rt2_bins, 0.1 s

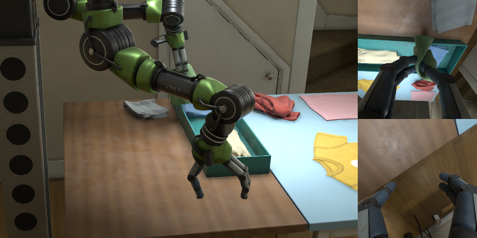R 362 -451 122, 27 0 -96, 87 -42 25, 90, tips 0 -54 146, 12 53 147, -12 53 146. L 390 220 197, 21 0 -98, 3 100 0, 0, tips 0 8 145, 12 -8 147, -12 -8 146. Base. Camera 34 -1543 788, 18 90 -39, 98 -18 4

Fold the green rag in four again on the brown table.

0 128 128 128 128 128 128 73 128 128 128 128 128 128 128 128 128 117 122 127 125 129 127 255 128 128 128 128 128 128 128 128 128 128 128 128
